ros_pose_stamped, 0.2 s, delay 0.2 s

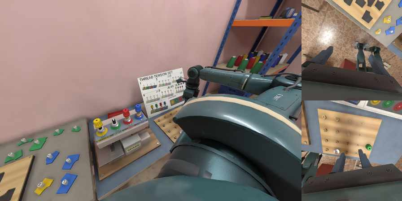R 215 -586 941, -1 1 -100, 7 -100 -1, 41. L 323 329 1112, 0 0 -100, 0 -100 0, 110. Base. Head -51 37. Camera 84 -68 1340, 50 -62 -60, -78 -63 0
right_pose: {position: {x: 0.2154, y: -0.5864, z: 0.9413}, orientation: {x: -0.999, y: -0.038, z: 0.003, w: 0.005}}
right_gripper: {position: 0.0407}
left_pose: {position: {x: 0.3233, y: 0.3294, z: 1.1123}, orientation: {x: -1.000, y: 0.000, z: -0.001, w: 0.000}}
left_gripper: {position: 0.1100}
base: {forward: 0.0000, left: 0.0000, turn_left: 0.000}
head: {pan: -0.890, tilt: 0.647}

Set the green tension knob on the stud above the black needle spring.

right_pose: {position: {x: 0.1779, y: -0.6627, z: 0.8790}, orientation: {x: -0.997, y: -0.081, z: 0.005, w: 0.001}}
left_pose: {position: {x: 0.3231, y: 0.3295, z: 1.1118}, orientation: {x: -1.000, y: 0.000, z: 0.000, w: 0.000}}
head: {pan: -0.888, tilt: 0.647}
